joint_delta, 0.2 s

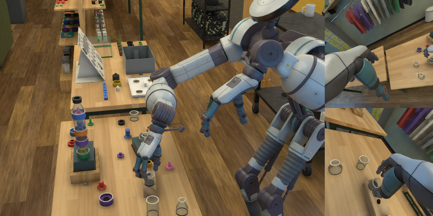R joints 88 24 -74 98 38 -71 48, 764 88 117, 0 0 -100, 92 40 0, 54, tips 21 20 153, 34 95 154, 9 95 154. L joints 102 75 -44 110 77 -89 30, 662 458 503, 1 0 -100, -100 0 -1, 119, tips 22 14 152, 30 -130 154, 6 -130 154. Torso joints 450. Base. Camera 1311 1374 1123, -38 -81 -45, -90 43 -1

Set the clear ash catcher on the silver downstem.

R490500498495491509499493t500503500i500497500m500495500 B500500500
